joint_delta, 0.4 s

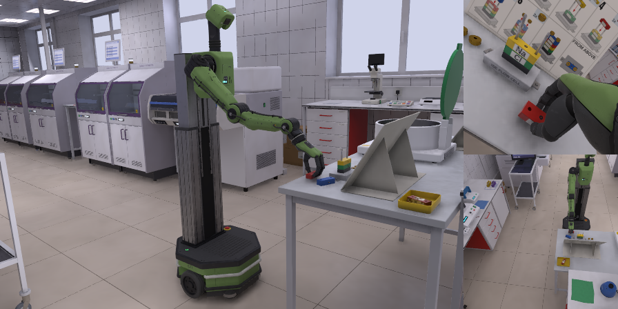R joints 45 0 42 -50 0, 718 -157 28, 1 0 -100, 100 -1 1, 22, tips 16 29 124, 21 67 125, 4 66 125, -13 65 122. Torso joints 745. Base. Camera 1434 -1549 456, -63 75 -22, 77 63 -4

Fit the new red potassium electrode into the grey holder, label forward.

R439508752329505485t501524491i499485495m500494498r500495498
